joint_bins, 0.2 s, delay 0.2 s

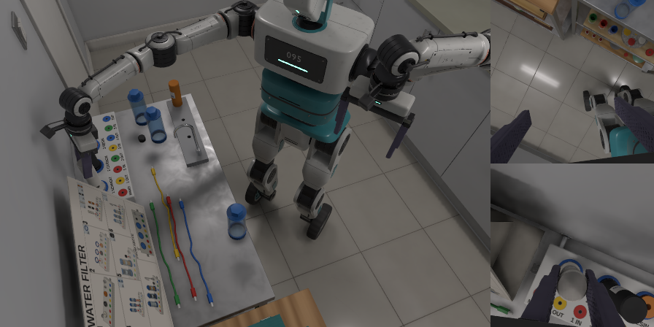R joints 94 23 -94 21 88 -79 19, 701 -399 1005, 23 -9 -97, -36 -93 0, 37. L joints -7 129 39 109 137 -99 39, 325 296 1228, 0 0 -100, 0 -100 0, 128. Torso joints 395. Base. Camera 989 378 1962, -49 -32 -81, -55 84 0

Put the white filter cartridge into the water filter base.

125 136 128 143 126 133 136 0 128 128 128 128 128 128 128 255 128 128 128 128
